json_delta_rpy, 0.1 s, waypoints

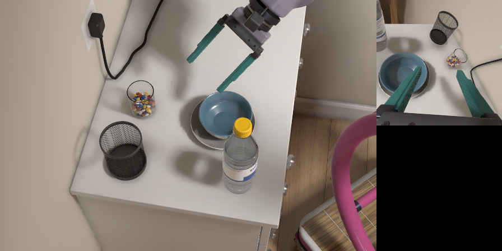R 550 452 978, 6 76 -65, 91 23 35, 72. Camera -31 846 1933, 45 -26 -86, -56 -83 -4

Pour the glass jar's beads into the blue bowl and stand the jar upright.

{"arm": {"position": {"x": 14.3, "y": 9.8, "z": -2.1}, "rotation": {"roll": 5.5, "pitch": 5.8, "yaw": -4.5}}}
